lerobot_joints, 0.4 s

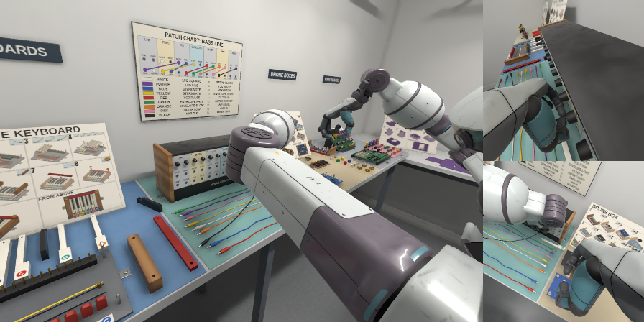R joints 126 77 -59 112 95 -93 36, 621 -400 238, -22 15 -96, 98 6 -21, 8, tips 24 38 133, 26 78 135, 9 54 93. L joints 132 -8 -94 57 71 -109 157, 870 -189 60, 29 -13 -95, 1 -99 14, 0, tips 24 -46 133, 29 -68 136, 9 -56 78. Torso joints 282. Base. Camera 226 441 450, 70 -62 -36, -64 -76 7
{"right_j1.pos": 126.4, "right_j2.pos": 77.3, "right_j3.pos": -59.3, "right_j4.pos": 112.0, "right_j5.pos": 95.4, "right_j6.pos": -93.3, "right_j7.pos": 36.4, "right_grip.pos": 6, "right_thumb_x.pos": 24.3, "right_thumb_y.pos": 38.3, "right_thumb_z.pos": 133.0, "right_index_x.pos": 26.3, "right_index_y.pos": 78.3, "right_index_z.pos": 134.9, "right_middle_x.pos": 8.5, "right_middle_y.pos": 54.1, "right_middle_z.pos": 92.7, "left_j1.pos": 131.8, "left_j2.pos": -8.0, "left_j3.pos": -93.7, "left_j4.pos": 57.0, "left_j5.pos": 71.0, "left_j6.pos": -109.5, "left_j7.pos": 157.4, "left_grip.pos": 0, "left_thumb_x.pos": 23.5, "left_thumb_y.pos": -46.2, "left_thumb_z.pos": 133.3, "left_index_x.pos": 29.3, "left_index_y.pos": -68.2, "left_index_z.pos": 136.1, "left_middle_x.pos": 8.5, "left_middle_y.pos": -55.8, "left_middle_z.pos": 78.4, "t1.pos": 281.7, "forward.pos": 0.0, "left.pos": 0.0, "turn_left.pos": 0.0}

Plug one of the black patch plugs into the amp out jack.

{"right_j1.pos": 126.4, "right_j2.pos": 77.2, "right_j3.pos": -59.4, "right_j4.pos": 111.9, "right_j5.pos": 95.4, "right_j6.pos": -93.3, "right_j7.pos": 36.4, "right_grip.pos": 7, "right_thumb_x.pos": 24.3, "right_thumb_y.pos": 37.7, "right_thumb_z.pos": 132.9, "right_index_x.pos": 26.2, "right_index_y.pos": 78.8, "right_index_z.pos": 135.0, "right_middle_x.pos": 8.5, "right_middle_y.pos": 54.2, "right_middle_z.pos": 92.5, "left_j1.pos": 132.3, "left_j2.pos": -8.8, "left_j3.pos": -95.0, "left_j4.pos": 54.6, "left_j5.pos": 71.8, "left_j6.pos": -108.2, "left_j7.pos": 156.0, "left_grip.pos": 0, "left_thumb_x.pos": 28.9, "left_thumb_y.pos": -71.4, "left_thumb_z.pos": 117.2, "left_index_x.pos": 33.3, "left_index_y.pos": -43.2, "left_index_z.pos": 118.0, "left_middle_x.pos": 8.5, "left_middle_y.pos": -55.8, "left_middle_z.pos": 78.7, "t1.pos": 281.5, "forward.pos": 0.0, "left.pos": 0.0, "turn_left.pos": 0.0}
